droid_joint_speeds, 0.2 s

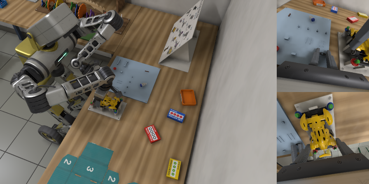R joints 124 25 -112 94 -50 89 -125, 398 -93 71, -19 -2 -98, 9 -100 0, 83. L joints 122 4 -110 135 62 -94 138, 366 22 23, 81 7 -58, 9 -100 0, 23. Torso joints 176. Base. Camera 784 -617 1034, -20 54 -82, 91 41 5

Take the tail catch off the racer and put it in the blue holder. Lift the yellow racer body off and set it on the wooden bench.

[0.00, 0.00, 0.00, 0.00, 0.00, 0.00, 0.00, 0.30, 0.00, -0.02, 0.00, 0.01, -0.01, -0.02, 0.03, 0.70, 0.000, 0.000, 0.000, 0.00]
